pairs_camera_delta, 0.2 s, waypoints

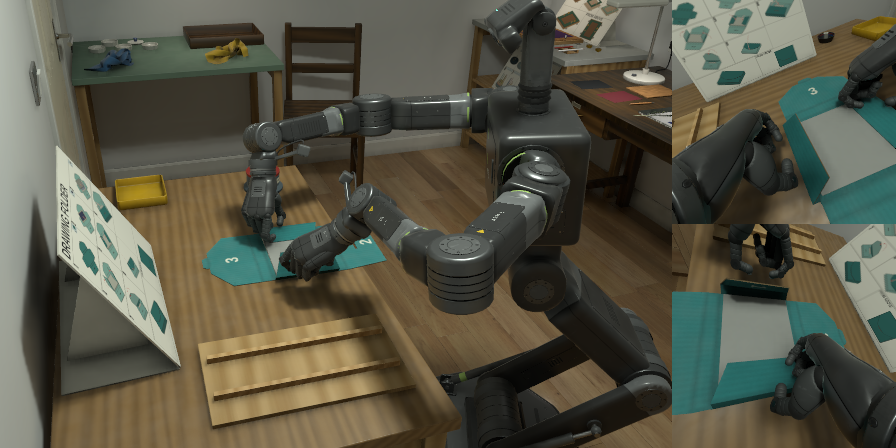R -135 23 1508, 23 77 60, -27 64 -72, 18, tips 17 24 106, 17 70 108, 6 44 74, -10 40 66, -22 39 60. L -59 92 1346, -11 62 78, 96 -14 25, 18, tips 17 -24 106, 17 -70 107, 6 -44 74, -10 -40 66, -22 -39 60. Base. Camera 783, 2 -87 -50

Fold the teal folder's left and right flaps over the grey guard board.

R: position x=+0 y=+2 z=+3 rotation rx=-0.3 ry=+0.7 rz=-0.1 grip=+2 thumb thumb_x=+0 thumb_y=+0 thumb_z=+0 index index_x=-1 index_y=+5 index_z=+2 middle middle_x=+0 middle_y=+0 middle_z=+1 ring ring_x=+0 ring_y=+0 ring_z=-1 little little_x=+1 little_y=+0 little_z=+0 | L: position x=-2 y=+19 z=+17 rotation rx=-1.2 ry=+0.1 rz=+0.3 grip=+1 thumb thumb_x=+0 thumb_y=+0 thumb_z=+0 index index_x=-1 index_y=+0 index_z=+1 middle middle_x=+0 middle_y=+0 middle_z=+0 ring ring_x=+0 ring_y=+0 ring_z=+0 little little_x=+0 little_y=+0 little_z=+0 | base forward=+0 left=+0 turn_left=+0.0
